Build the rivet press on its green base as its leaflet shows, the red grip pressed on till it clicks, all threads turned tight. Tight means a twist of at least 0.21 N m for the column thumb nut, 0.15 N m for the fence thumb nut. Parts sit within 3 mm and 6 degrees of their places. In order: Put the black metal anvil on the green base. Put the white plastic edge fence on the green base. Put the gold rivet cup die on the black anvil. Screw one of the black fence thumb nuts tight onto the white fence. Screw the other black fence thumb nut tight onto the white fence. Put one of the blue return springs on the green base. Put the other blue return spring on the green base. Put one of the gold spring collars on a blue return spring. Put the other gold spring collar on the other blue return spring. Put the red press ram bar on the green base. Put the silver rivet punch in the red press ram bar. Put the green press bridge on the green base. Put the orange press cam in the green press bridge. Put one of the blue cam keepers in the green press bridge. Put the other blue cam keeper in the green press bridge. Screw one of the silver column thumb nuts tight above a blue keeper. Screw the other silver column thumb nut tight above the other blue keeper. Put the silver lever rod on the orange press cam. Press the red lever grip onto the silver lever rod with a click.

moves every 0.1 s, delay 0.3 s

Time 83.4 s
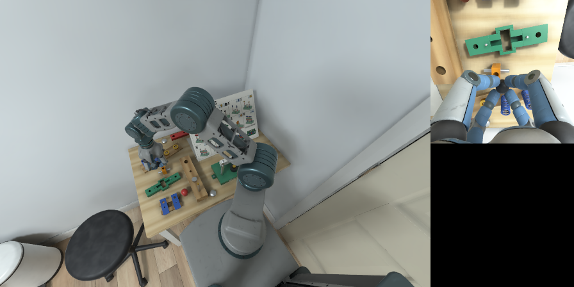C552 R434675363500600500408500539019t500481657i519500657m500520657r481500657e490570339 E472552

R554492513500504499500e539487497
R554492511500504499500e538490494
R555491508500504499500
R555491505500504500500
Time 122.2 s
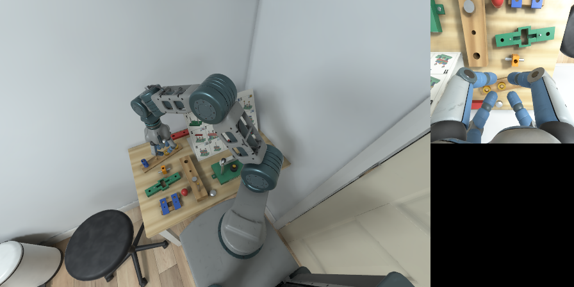C552 R435657370500600500405500533034t500474657i526500658m500527657r474500657e493566340 E472552

R456527500
R468527500
R483524500e484519502
R495517501
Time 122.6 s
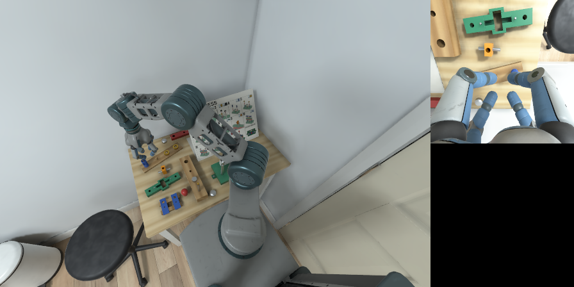C552 R414665370501600500406501533034t500474657i526500658m500527657r474500657e473577343 E472552

hold
R500501500
hold
hold
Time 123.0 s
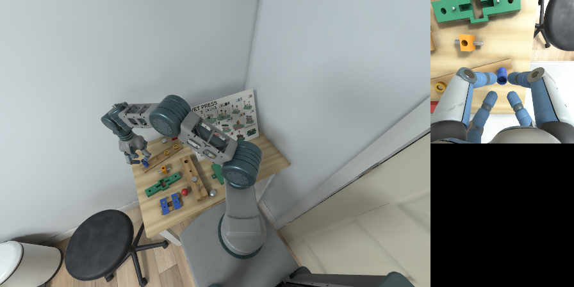C552 R407674370500600500406500533034t500474657i526500658m500527657r474500657e468582344 E472552

hold
hold
R500508500
R501517500
R501521500
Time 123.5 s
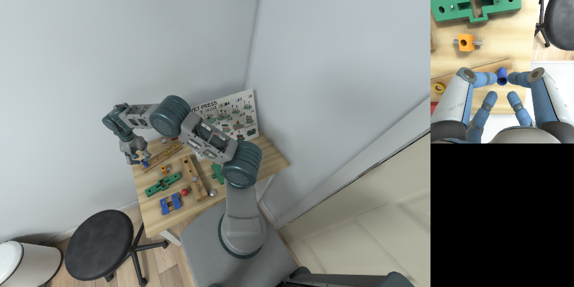C552 R407674370500600500406500533034t500474657i526500658m500527657r474500657e469582344 E472552

R500518500
R500511500
hold
hold
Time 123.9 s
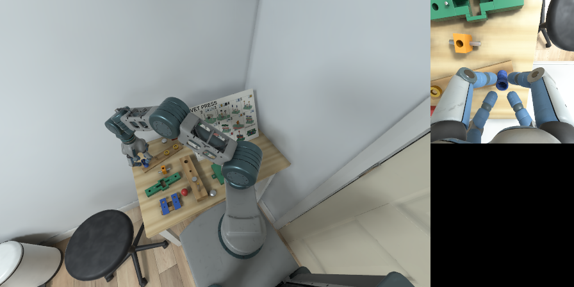C552 R407681370500600500406500533034t500474657i526500658m500527657r474500657e467585345 E472552

hold
Rt500505500i495500500m500496500r504500500
hold
Rt500505500i495500500m500496500r504500500
Rt500505500i495500500m500496500r504500500
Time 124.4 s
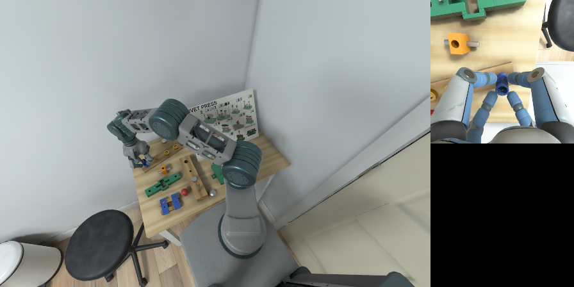C552 R407682370500600500406500533034t500474657i526500658m500527657r474500657e467586345 E472552

Rt500505500i495500500m500496500r504500500
Rt500501500i497500500m500496500r504500500
Rt500502499i496500498m500497499r503500499
Rt500505497i491500495m500492496r507500496
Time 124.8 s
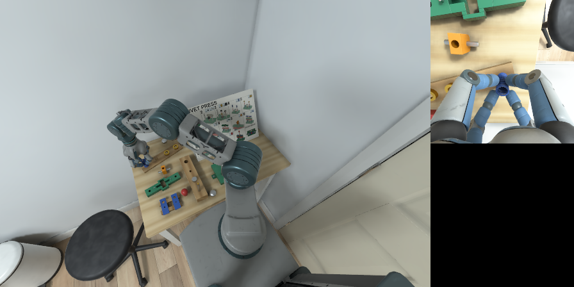C552 R407682370500600500406500533023t500480658i521500658m500522657r478500657e467586345 E472552

Rt500509496i487500493m500488494r512500494
Rt500508496
hold
hold
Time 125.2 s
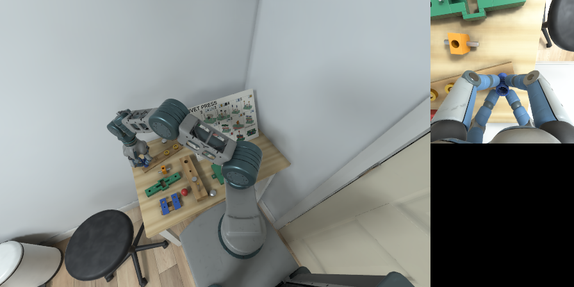C552 R407682370500600500406500533020t500481657i519500657m500521657r480500657e467586345 E472552

R500490500
R501479500
R507467499
R516461498
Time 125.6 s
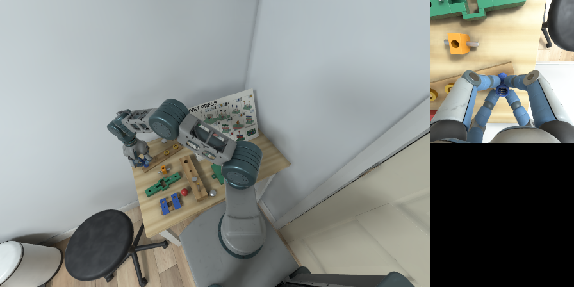C552 R407682370500600500406500533020t500482657i519500657m500521657r480500657e467585345 E472552

R530461496
R541466494e541473492
R548473494
R550477494
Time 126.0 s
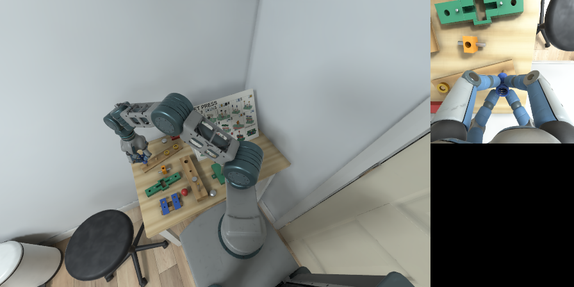C552 R411668369500600501406500533020t500482657i519500657m500521657r480500657e476575342 E472552

R551480493
R553482492
R554484493500500500500
R554485493
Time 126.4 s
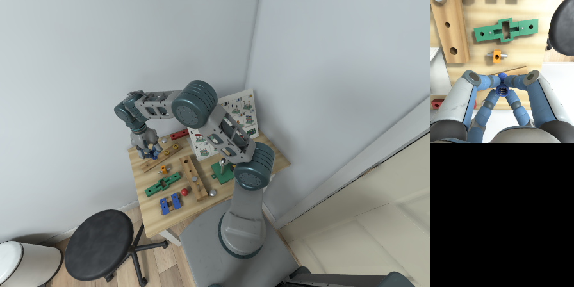C552 R431657366499600501406499533020t500482657i519500657m500521657r480500657e495564338 E472552

R554486493500500499500
R554486492
R554487493
R554488493
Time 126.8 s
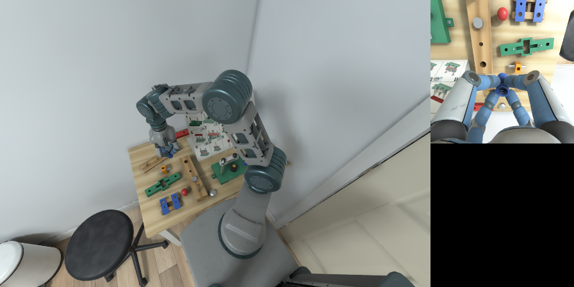C552 R453650363499600501406498533020t500482657i519500657m500521657r480500657e515555330 E472552

R554489493
R554489492500500499500
R555490492t500506497i490500495m499488494r512500494
R555492493
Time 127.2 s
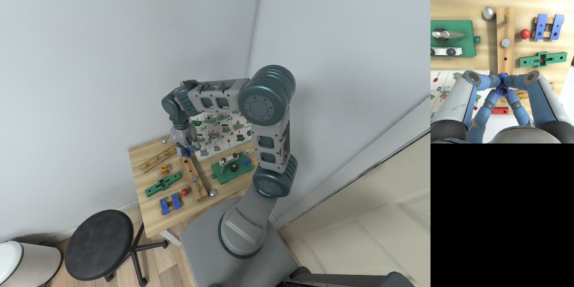C552 R476645359499600502406499533020t500482657i519500657m500521657r480500657e534550321 E472552

R552497494
R547501494500500500500
R532508495
R516512497
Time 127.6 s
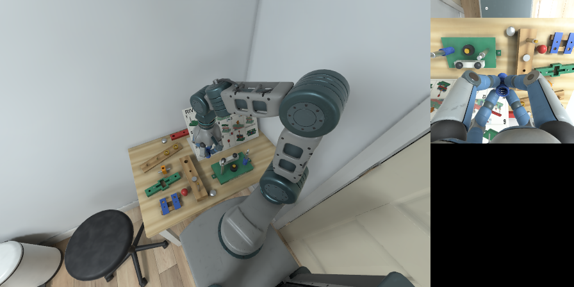C552 R501641355499600502406499533020t500481657i519500657m500520657r480500657e551547309 E472552

R505510500
hold
hold
hold
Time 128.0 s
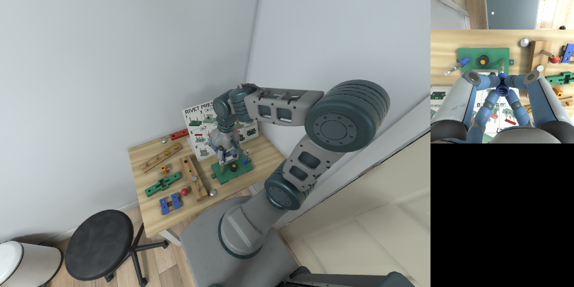C552 R510644354499600502405498533020t500481657i519500657m500520657r480500657e555547305 E472552

hold
R500501500
R500504500
R500511500
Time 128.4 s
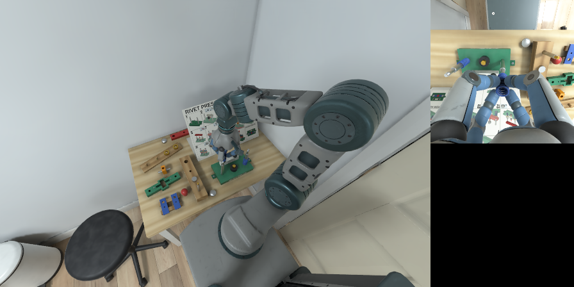C552 R511645354499600502406499533020t500481657i519500657m500520657r480500657e555547305 E472552

R500517500
R500519500
R500518500
R500511500
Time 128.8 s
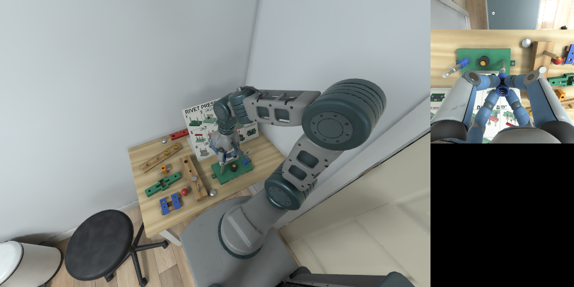C552 R511648354499600502406499533020t500481657i519500657m500520657r480500657e553547307 E472552

hold
hold
hold
hold
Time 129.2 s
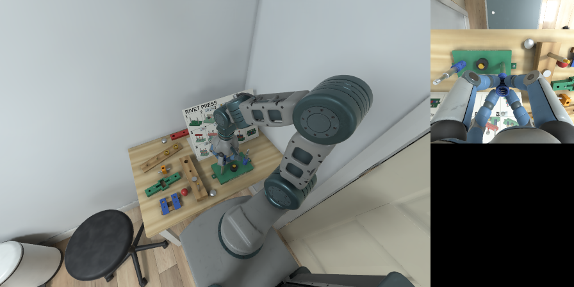C552 R511654354499600502406499533020t500481657i519500657m500520657r480500657e551547309 E472552

R499500500
R499501500
R500503500
R500505500
R500505500
R500505500
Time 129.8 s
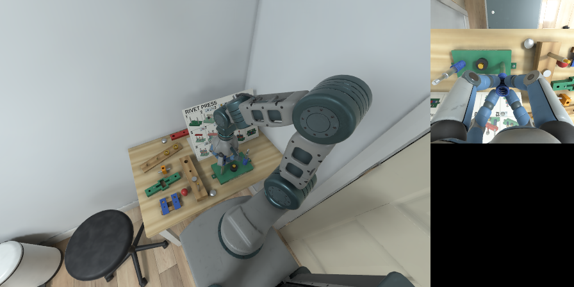C552 R510654354499600502406499533020t500481657i519500657m500520657r480500657e551547309 E472552

R500504499
hold
hold
R500500500
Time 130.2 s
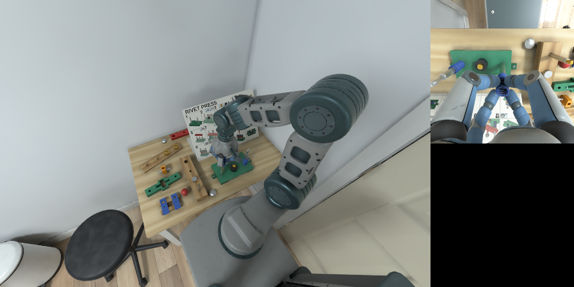C552 R511657354499600502406499533020t500481657i519500657m500520657r480500657e550548310 E472552

hold
R500501500
R500508500
R500516500
R500521500e489505509
R500522500e488506510
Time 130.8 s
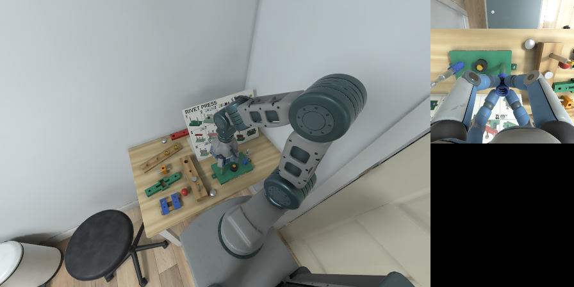C552 R510657354499600502406499533020t500481657i519500657m500520657r480500657e549548311 E472552

R501523500e488506511
R500523501
R500523500
R500523499
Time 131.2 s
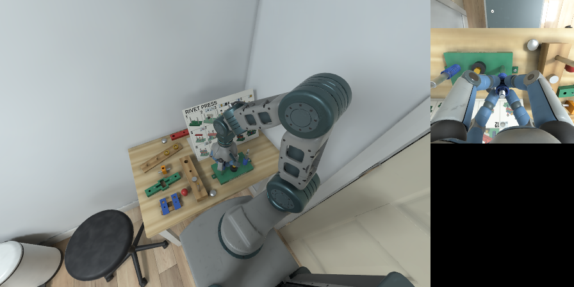C552 R510666354499600502406499533020t500481657i519500657m500520657r480500657e544550316 E472552

R500521500
R500517500m499488493
R500509500m499488493
Rm499488494
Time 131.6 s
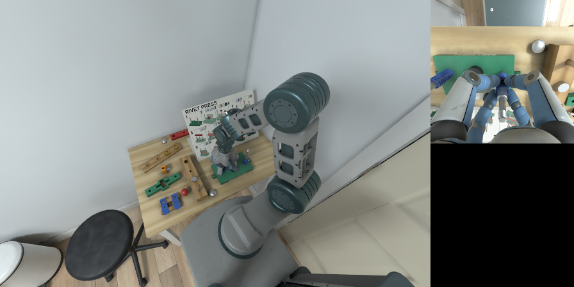C552 R511676354499600502406499533020t500481657i519500657m500520657r480500657e539553322 E472552

hold
hold
R500500500t500503499i495500498m499494498r506500498
Rt500499500i499500500m500500499r499500500
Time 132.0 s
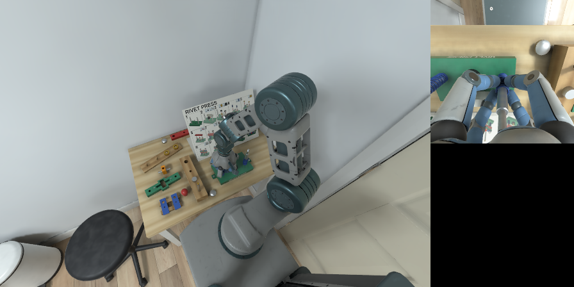C552 R510680354499600502406499533020t500481657i519500657m500520656r480500657e537554324 E472552

Rt500498500i502500500m500502500r498500500
Rt500496500i504500500m500504500r496500500
Rt500489500i511500500m500510500r491500500
Rr491500500
Rm500505501r494500500
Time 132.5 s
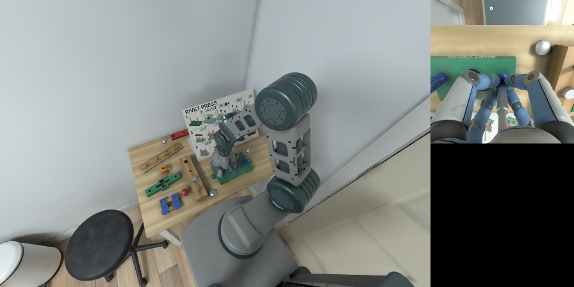C552 R511680354499600502406499533024t500480657i521500658m500523657r478500657e537554324 E472552

hold
hold
hold
hold
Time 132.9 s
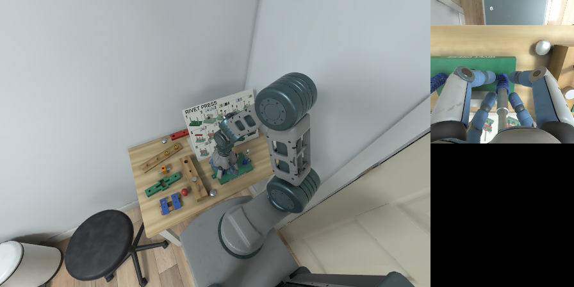C552 R511680354499600502406499533043t500469657i531500658m500531658r469500657e537554324 E472552

hold
R500494500
R500484500
R500470500
R500457500
R500448500
R499445500499500500500
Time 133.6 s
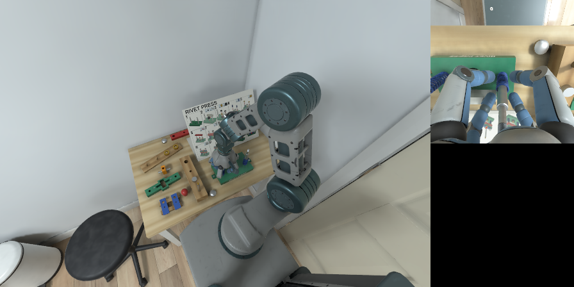C552 R511675354499600502406499533043t500469657i531500658m500531658r469500657e541551319 E472552

R491449503
R478458507
R463472512
R452487515
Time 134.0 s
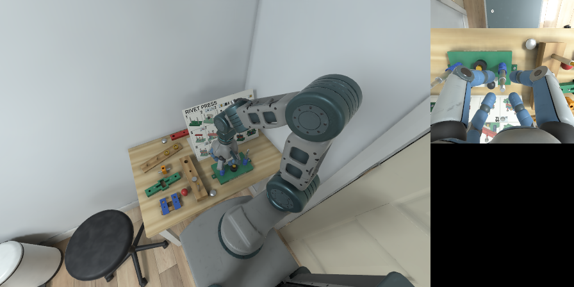C552 R509651354499600502406498533043t500469657i531500658m500531658r469500657e551548309 E472552

R446498518
R444504519
R446507521500500500500
R448508525e456515530
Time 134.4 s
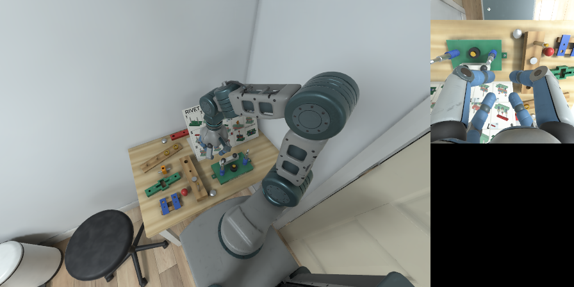C552 R494644359499600501406499533043t500469657i531500658m500531658r469500657e542548317 E472552

R451508530e457518531
R454508534e458519530
R458509538
R460510541500500500500
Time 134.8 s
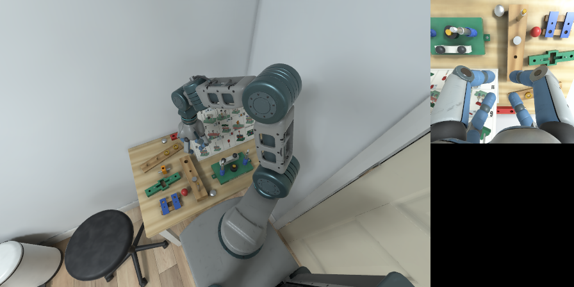C552 R472646369500600501406500533043t500469657i531500658m500531658r469500657e523553331 E472552

R463515542
R467524540
R473535534
R480544527
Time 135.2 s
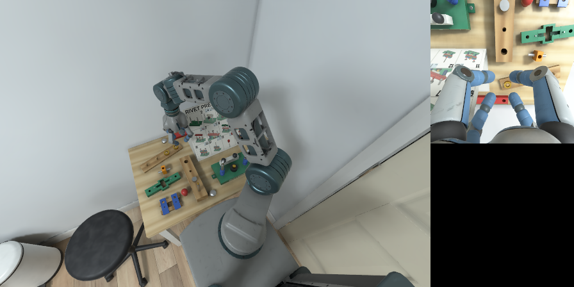C552 R455650385501600500406501533043t500469657i531500658m500531658r469500657e506563345 E472552

R486550519e479532519
R492552511
R497546506
R500534503
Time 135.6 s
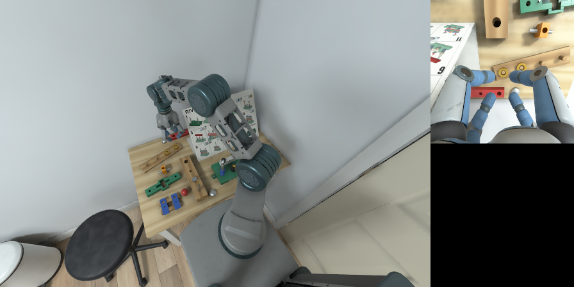C552 R444669399501600499406501533043t500469657i531500658m500531658r469500657e493575356 E472552

R501520501
R501508500
hold
R500500500
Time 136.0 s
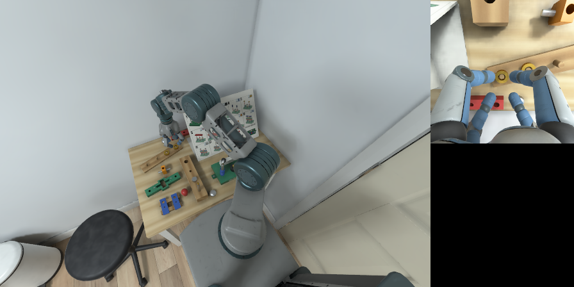C552 R443683401500600500406500533043t500469657i531500658m500531658r469500657e490583359 E472552

hold
R500501500
R500506500
R500511500
R500513500
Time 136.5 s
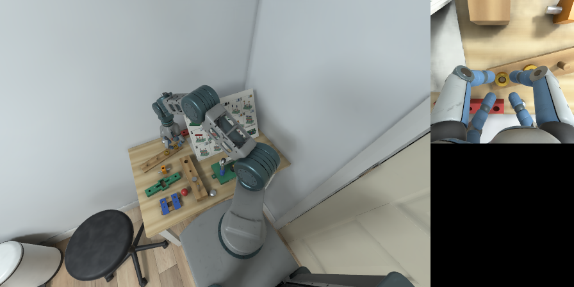C552 R443684401500600500406500533043t500469657i531500658m500531658r469500657e490583359 E472552

R500512500
R500508500
hold
hold
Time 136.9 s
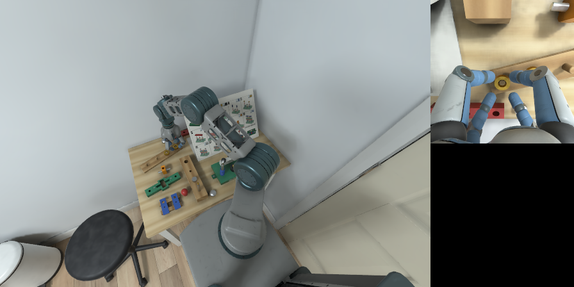C552 R443690401500600500406500533043t500469657i531500658m500531658r469500657e489586360 E472552

hold
Rt500504500i495500500m500495500r504500500
hold
Rt500504500i495500500m500495500r504500500
Rt500504500i494500500m500495500r504500500
Rt500504500i495500500m500495500r504500500
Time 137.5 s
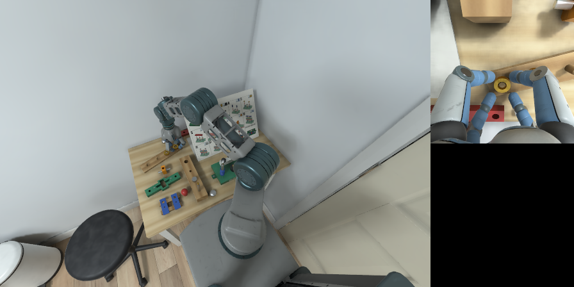C552 R443690401500600500406500533037t500472657i528500658m500528658r472500657e488586360 E472552

Rt500504500i494500500m500495500r504500500
Rt500504500i494500500m500494500r504500500
Rt500504500i494500500m500494500r504500500
Rt500499500i499500499m500499499r505500500
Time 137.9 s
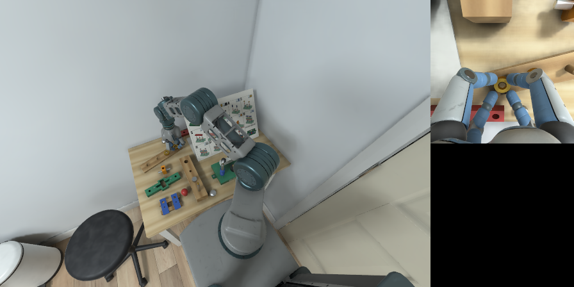C552 R443690401500600500406500533028t500476657i523500658m500523658r476500657e488586360 E472552

Rt500503499i494500497m500494497r505500498
Rt500505497i491500495m500491495r507500496
Rt500505498
Ri493500497
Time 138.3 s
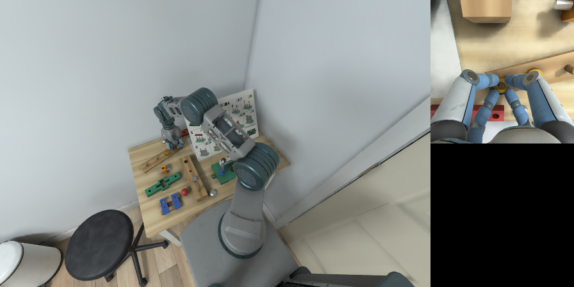C552 R443690401500600501406500533023t500478657i520500658m500520658r479500658e488586360 E472552

Rt500502499i495500498m500495498r504500498
Rt500502499i493500497m500494497r505500498
Rt500503499i492500497m500493497r507500497
Rt500504499i491500496m500492496r508500497
